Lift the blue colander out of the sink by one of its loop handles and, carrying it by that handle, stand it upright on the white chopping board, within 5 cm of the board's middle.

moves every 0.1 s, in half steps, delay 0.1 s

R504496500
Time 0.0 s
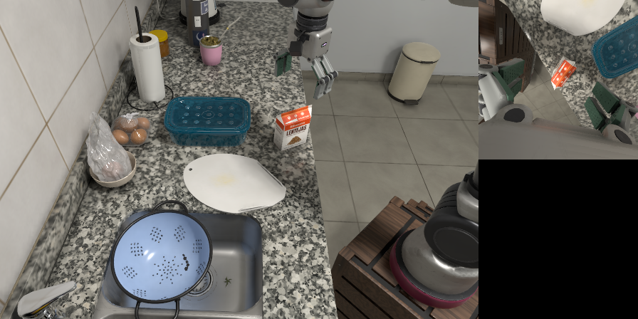C546 R539626434500600500431500573112

R494498492500502500500
R478498482500508500492
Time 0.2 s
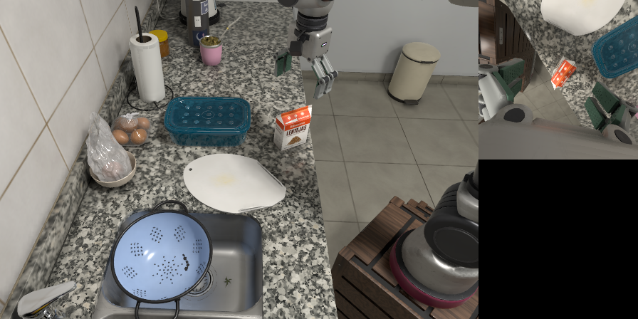C546 R539626434500600500432500573112

R456500471500514500500
R435500459500518502478
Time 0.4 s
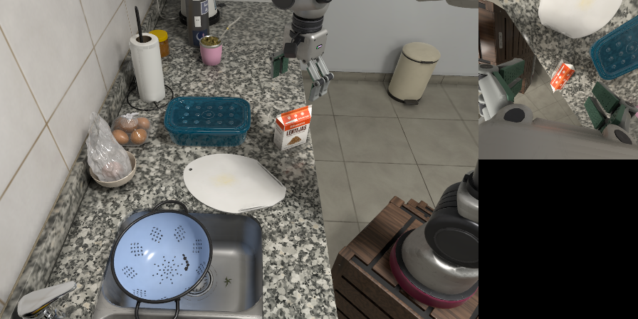C546 R535626432501600500434500576108

R421504449500520502500
R417508445500522500478
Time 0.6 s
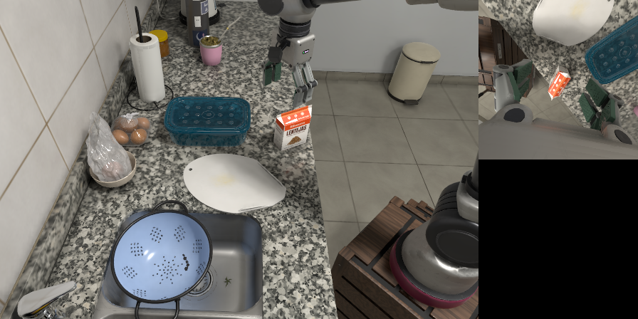C546 R527626427500600501440500580090

R415512445498524500500
R415514445498524502476
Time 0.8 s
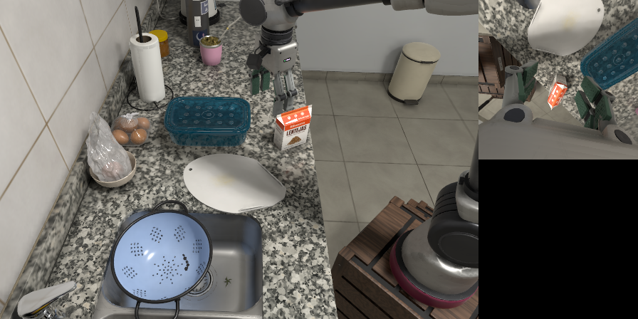C546 R517628421501600501447500585073

R415518445498524502500
R415520443500524502481
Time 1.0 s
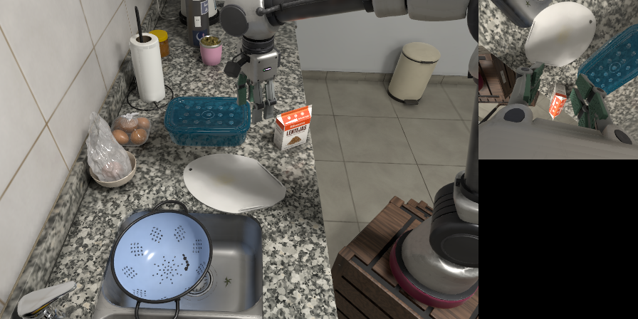C546 R508630415501600500455500589056

R417526445500524502500
R419528447498524504490
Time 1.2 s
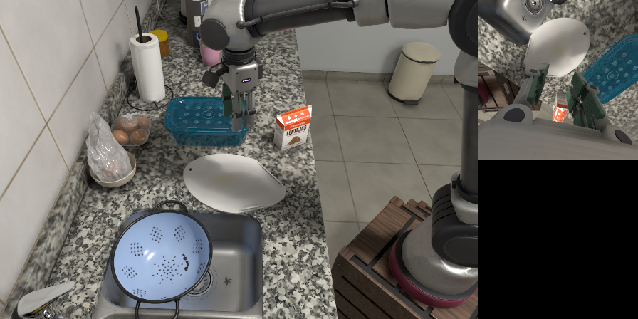C546 R498632409501600501463500593042

R417532449498524504500
R419536447500524502500
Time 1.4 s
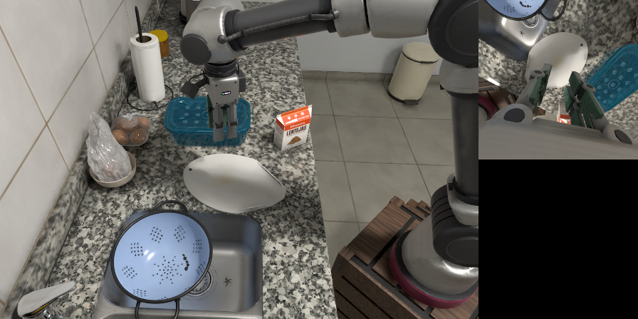C546 R489636404501600500472500596034

R421544449500524502500
R425548451498524502500
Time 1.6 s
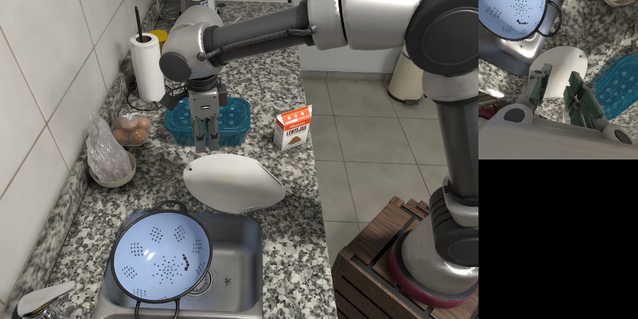C546 R480641398501600501481500598034

R431556455498524502500
R437562459500520502500
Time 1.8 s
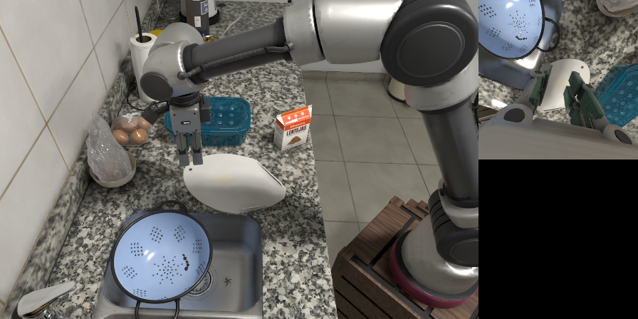C546 R472646393501600500490500599034

R452558469500514502500
R468548478
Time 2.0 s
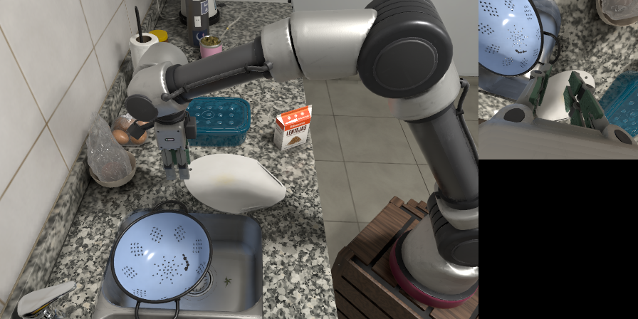C546 R466654388501600500496500600034

R484530490
R496512496
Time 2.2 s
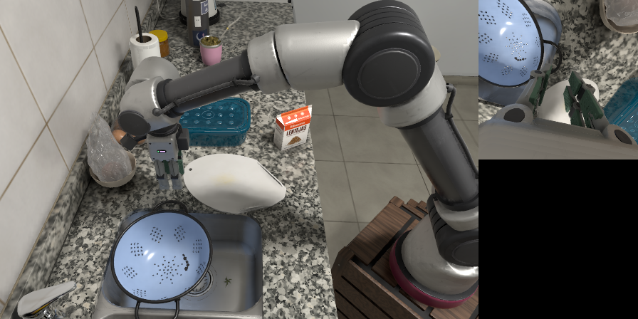C546 R462659387501600500498500600034

hold
hold
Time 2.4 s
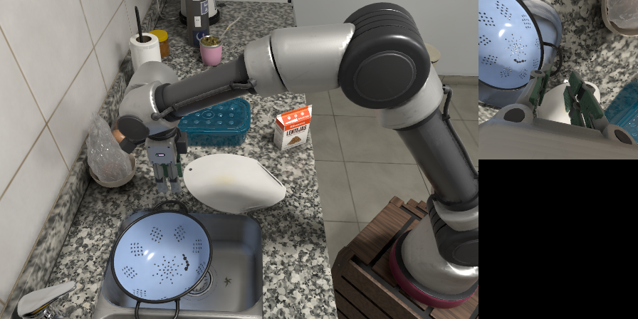C546 R462659386501600500498500600034

hold
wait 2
R504492500
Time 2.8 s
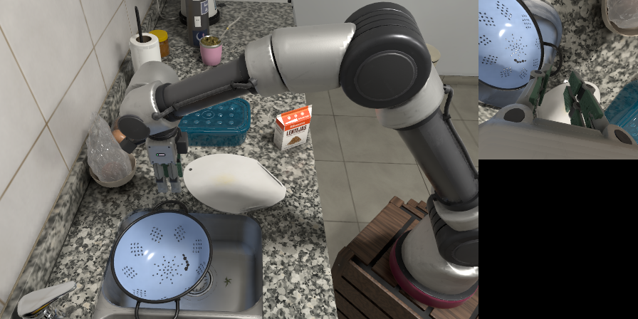C546 R462659387500600500498500600034

hold
hold
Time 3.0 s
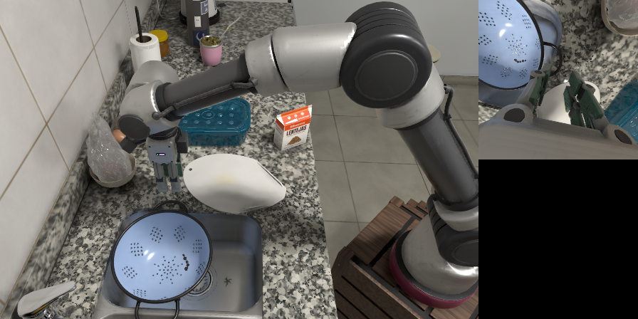C546 R462659387500600500498500600034

hold
R496516500
R490536498500498502500
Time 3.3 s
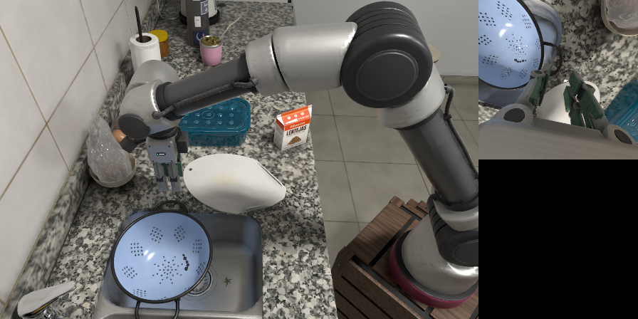C546 R462659387500600500498500600034

R488558496
R494566498500498500500
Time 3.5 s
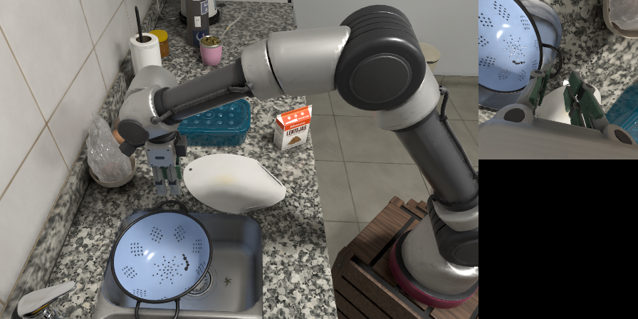C546 R461663386500600500497500600034

R498560500
R500544500
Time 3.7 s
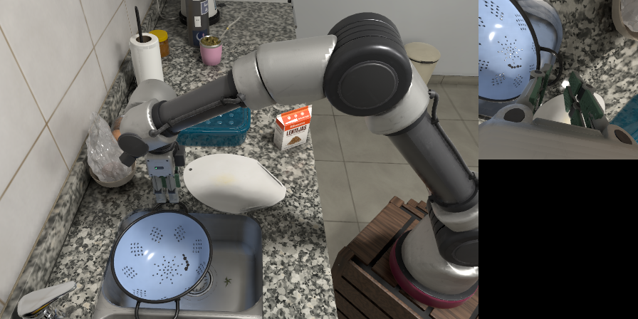C546 R460671386500600500497500600034

R502528500
R504518500
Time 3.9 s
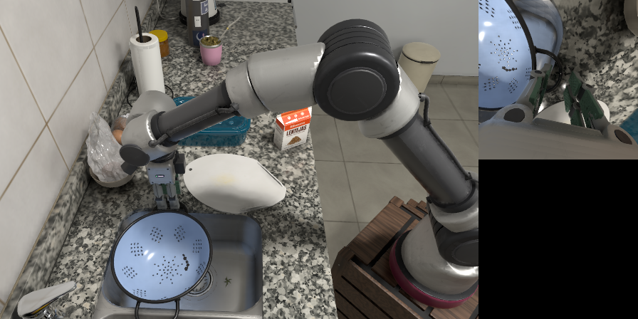C546 R459676386500600500496500600034

R504508500
hold
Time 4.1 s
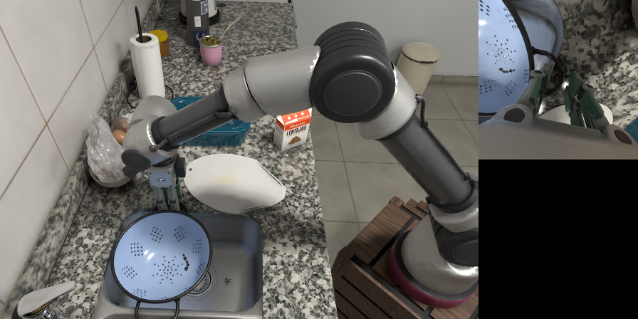C546 R459679386500600500496500600034

hold
R502498500500500500466
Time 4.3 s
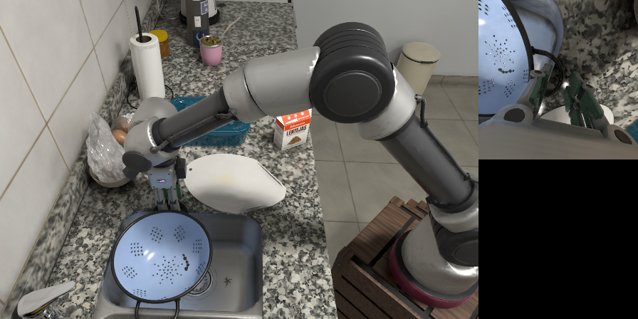C546 R459679386500600500496500600034

hold
hold
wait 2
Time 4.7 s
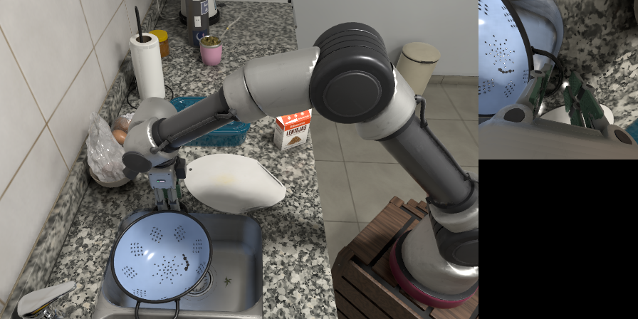C546 R459679386500600500496500600034

hold
hold
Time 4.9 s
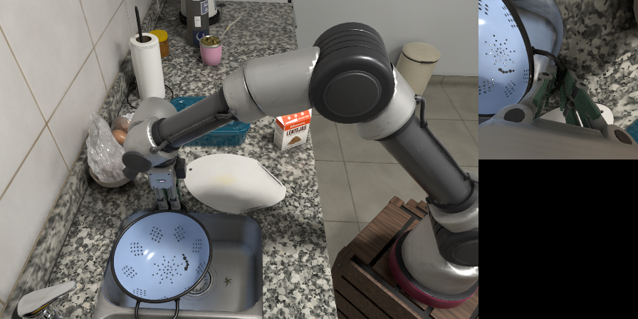C546 R459679386500600500496500600015

hold
R504490498
R504474498
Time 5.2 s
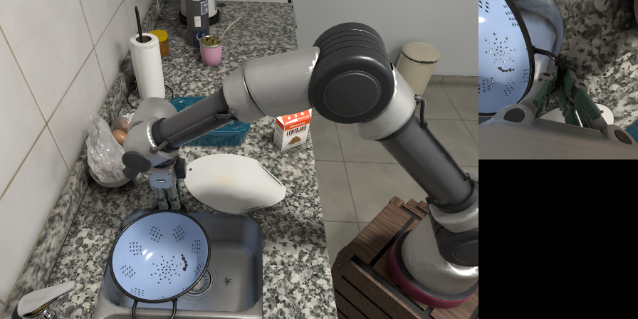C546 R459679386500600500496500600015

R502450494496500502500
R502428490492500502500
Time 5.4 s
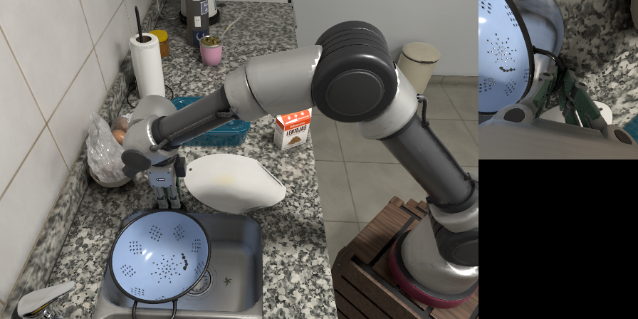C546 R460676386500600500496500600015

R504414486484500500500
R504406480476500498500
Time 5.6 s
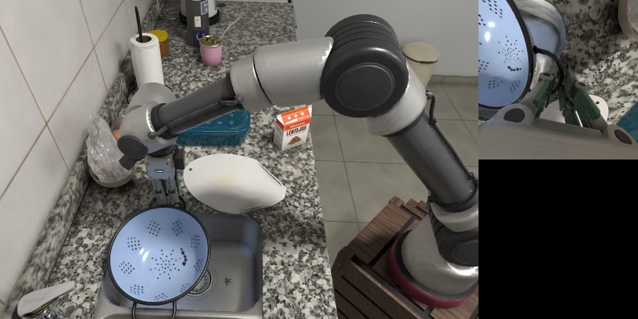C546 R460668384500600497496503600015

R502406474468500498500
R502414470464500499500
